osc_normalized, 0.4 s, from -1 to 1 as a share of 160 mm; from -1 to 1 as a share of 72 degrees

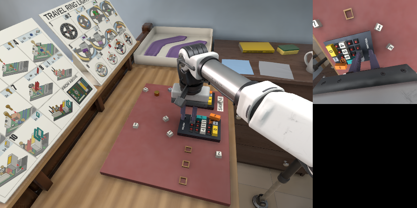R 649 24 930, 0 1 -100, 100 2 0, 24. Camera 606 467 1387, 25 -70 -67, -96 -28 -6

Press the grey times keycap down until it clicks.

[0.000, -0.004, 0.066, 0.000, 0.000, 0.000, 0.56]
